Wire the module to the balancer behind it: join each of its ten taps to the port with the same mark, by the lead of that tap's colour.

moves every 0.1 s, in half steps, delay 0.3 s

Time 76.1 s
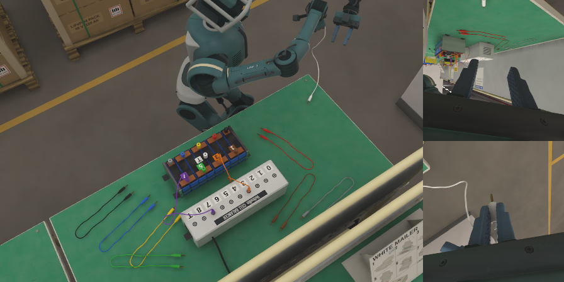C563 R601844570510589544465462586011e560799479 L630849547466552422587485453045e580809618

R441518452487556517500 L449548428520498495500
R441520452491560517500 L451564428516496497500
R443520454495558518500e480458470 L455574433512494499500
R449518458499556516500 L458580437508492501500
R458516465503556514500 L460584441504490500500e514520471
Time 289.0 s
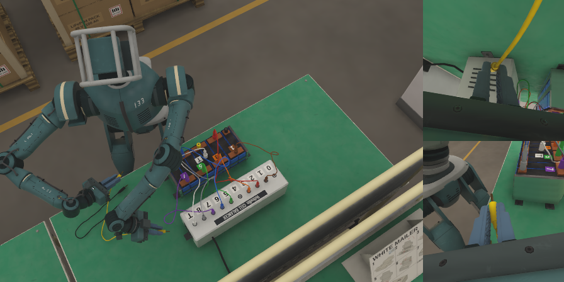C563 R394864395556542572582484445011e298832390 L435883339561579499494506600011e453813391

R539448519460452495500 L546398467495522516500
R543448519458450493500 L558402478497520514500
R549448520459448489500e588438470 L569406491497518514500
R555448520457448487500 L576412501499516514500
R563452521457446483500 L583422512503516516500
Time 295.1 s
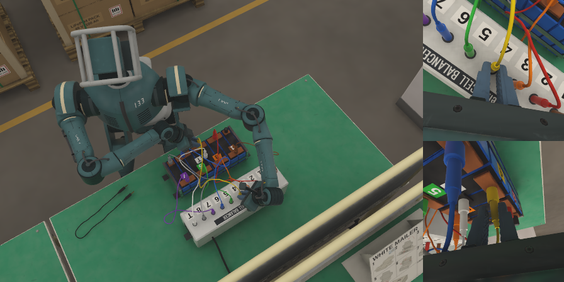C563 R472871435554582518469500595021e381821381 L515872375451582531555500584019e527817430

R473460492 L525462486
R459432489504500498500 L534444472495510492500
R453410489508496499500 L537442459484526475500
R455406491512494501524 L529452456475542464524
R464418493514494501500 L519466459469554460500
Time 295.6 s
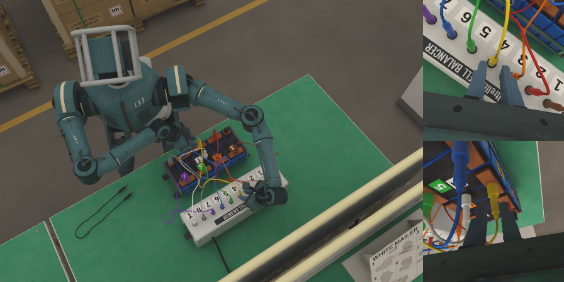C563 R467863434555582519469499595021e376817378 L520865372454583531557500582021e525814427

R474434494514496501500 L510476467465562461500
R480448493512498503500 L500478474464566465500
R483458489508500503500 L491476481468570470500
R485468485504504504500 L485472487472572474500
R485478481502508506500 L478470494476574478500
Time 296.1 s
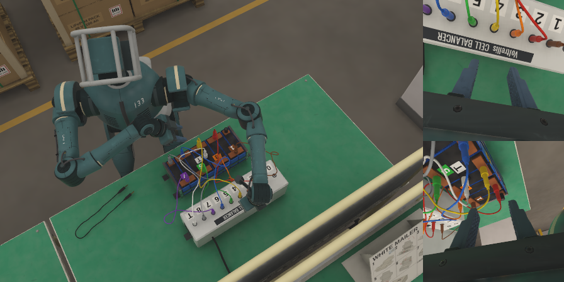C563 R457842431553579530465488593045e365811375 L524855362499599516589494544045e524805428

R485486481502512506500 L472470502479576482500
R487492481500512506500 L470474506485570487500e517496541
R491498483498510506500 L471480508489556491500e512496531
R495500490498506504500 L481488507492536493500
R498500496 L492496503
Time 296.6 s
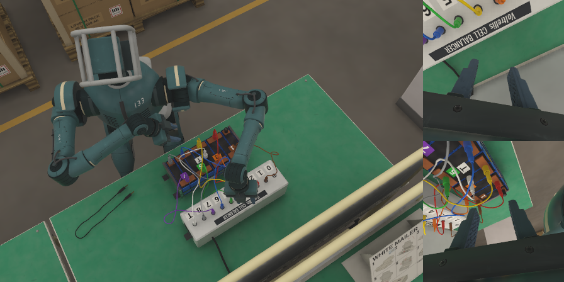C563 R453837426551581527473485595045e361808375 L518847361519597486596478480045e530803440

hold
hold
hold
hold
hold
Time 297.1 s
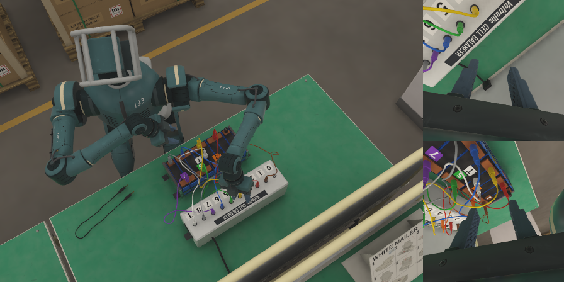C563 R453836425550583525476486596045e360807375 L516846362519596479591474466045e531803443

hold
B500498496
B500494484
B500488467
B499483451
B499479440
B499477435
B499477436
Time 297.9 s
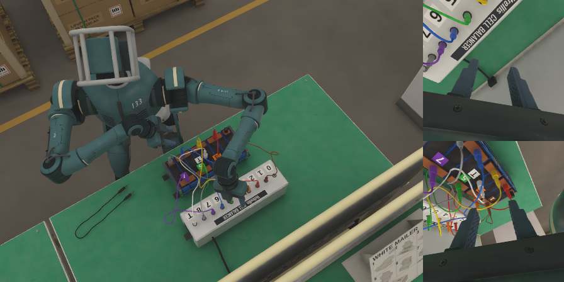C563 R446837421552583522482485597045e347807379 L505846354518596478588475460045e523803430

B498479442
R502500502 B499483452
B499488466
B500494483
hold
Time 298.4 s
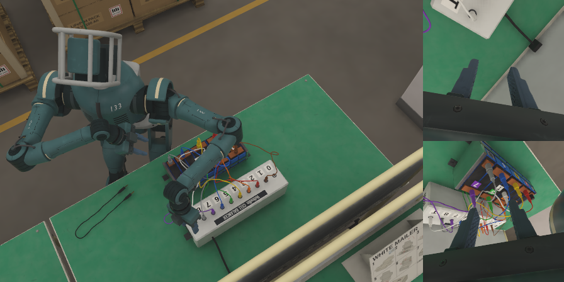C563 R421836411556582509505485599045e316807392 L462846332513596475577474441045e499803403

hold
hold
L498498500500502500500
hold
hold
